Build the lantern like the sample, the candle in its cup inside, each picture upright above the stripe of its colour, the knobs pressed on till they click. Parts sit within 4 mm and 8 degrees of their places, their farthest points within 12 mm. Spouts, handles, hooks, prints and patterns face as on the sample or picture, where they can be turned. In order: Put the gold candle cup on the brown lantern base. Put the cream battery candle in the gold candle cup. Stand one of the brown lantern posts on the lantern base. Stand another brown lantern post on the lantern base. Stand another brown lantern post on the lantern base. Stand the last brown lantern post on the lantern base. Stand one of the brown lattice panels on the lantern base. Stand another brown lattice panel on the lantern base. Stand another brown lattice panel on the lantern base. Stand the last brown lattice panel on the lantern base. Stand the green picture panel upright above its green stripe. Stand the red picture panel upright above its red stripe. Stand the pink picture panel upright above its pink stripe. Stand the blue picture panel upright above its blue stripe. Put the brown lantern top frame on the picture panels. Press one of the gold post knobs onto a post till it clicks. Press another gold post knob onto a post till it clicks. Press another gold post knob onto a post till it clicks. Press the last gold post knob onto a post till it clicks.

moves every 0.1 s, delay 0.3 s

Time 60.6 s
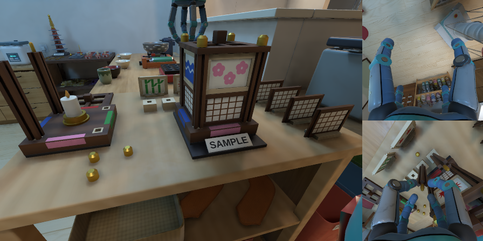C530 R504506373499600499524500403033t500477623i522500623m500523623r477500623e571459344 L386474214500600500576500565126t500573623i573500623m500427623r427500623e389438143 E459530

R501515499t500504500i495500500m500495500r504500500
R501512500t500505500i494500500r505500500
R500507500t500505500m500494500r505500500
R500503499t500505500i494500500m500494500r505500500
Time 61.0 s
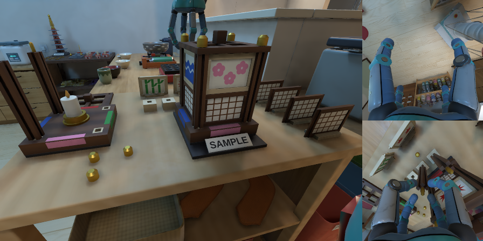C530 R504510373499600499524499403032t500477623i522500623m500523623r477500623e571461344 L386474214500600500576500565126t500573623i573500623m500427623r427500623e389438143 E459530

Rt500505500i494500500m500494500r505500500
Rt500505500i494500500m500494500r505500500
Rt500505500i494500500m500494500r505500500
Rt500509496i486500493m500486493r513500494
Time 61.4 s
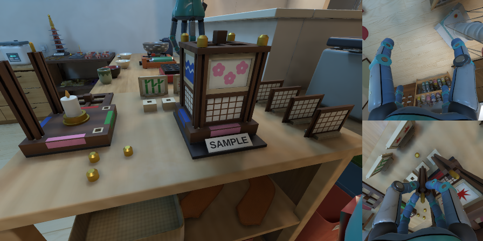C530 R504514373499600499524499403020t500483623i516500624m500517624r482500623e571462344 L386474214500600500576500565126t500573623i573500623m500427623r427500623e389438143 E459530

Rt500522484i467500474m500467474r532500476
R501498500t500533471i457500452m500457453r542500455
R501493500t500534469i456500448m500457449r543500452
R500487499t500532470i457500449m500457450r542500454
R500481499t500532471i457500450m500458451r541500455
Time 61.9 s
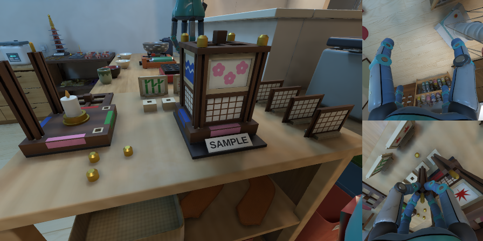C530 R504514373499600499524499403013t500487623i513500624m500513623r486500623e571462344 L386474214500600500576500565126t500573623i573500623m500427623r427500623e389438143 E459530

R499476499m500458452
R494472494r541500456
R487472486
R476478475
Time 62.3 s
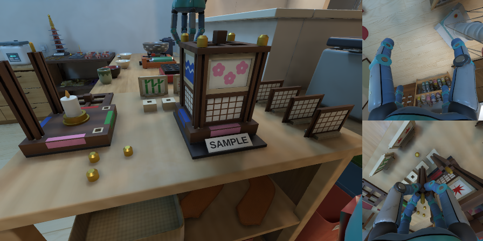C530 R504508373499600499524499403011t500488622i512500623m500512623r487500622e571461344 L386474214500600500576500565126t500573623i573500623m500427623r427500623e389438143 E459530

R467487467
R464495464e475496501
R464499463
R465502463
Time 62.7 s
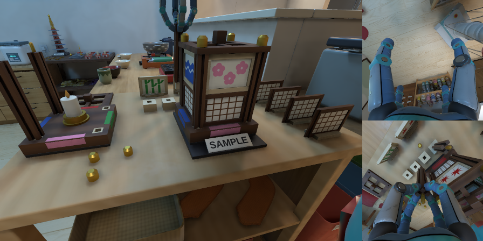C530 R496498365499600499524499403011t500488622i512500623m500512623r487500622e566457344 L386474214500600500576500565126t500573623i573500623m500427623r427500623e389438144 E459530

R464503462
R464503463500500501500
R464503463
R464503463e464500493
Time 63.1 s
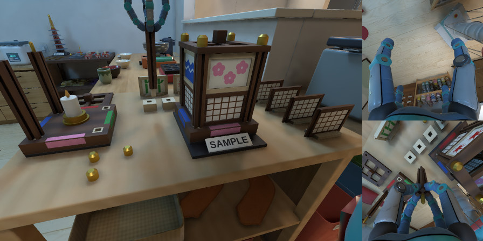C530 R480498349500600499524499403011t500488622i512500623m500512623r487500622e554456344 L386474214500600500576500565126t500573623i573500623m500427623r427500623e389438144 E459530

R465503464e462497490
R469504468
R474506473
R483506483
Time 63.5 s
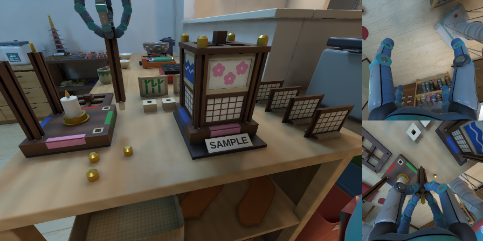C530 R465501333499600499524500403011t500488622i512500623m500512623r487500622e539458342 L386474214500600500576500565126t500573623i573500623m500427623r427500623e389438143 E459530

R493507491
R499504497
hold
hold
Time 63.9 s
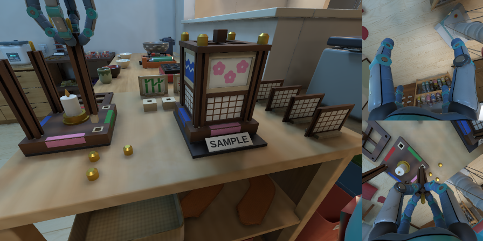C530 R455503323499600499524500403011t500488622i512500623m500512623r487500622e527458338 L386473214500600500576500565126t500573623i573500623m500427623r427500623e389438144 E459530

hold
hold
Rt500531472i457500449m501458451r541500457
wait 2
R501499499500501499500
R501501499500501497500
R500502499499500497500
R500503499
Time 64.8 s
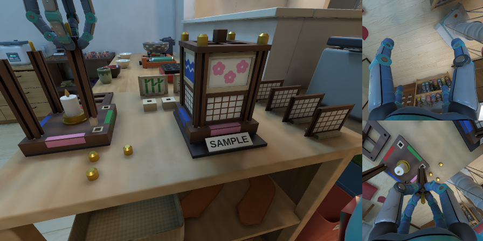C530 R455504323499600499524499403011t500488622i512500623m500512623r487500622e526458338 L386473214500600500576500565126t500573623i573500623m500427623r427500623e389438144 E459530

R501504500
R501504500
R500503499
R500504499
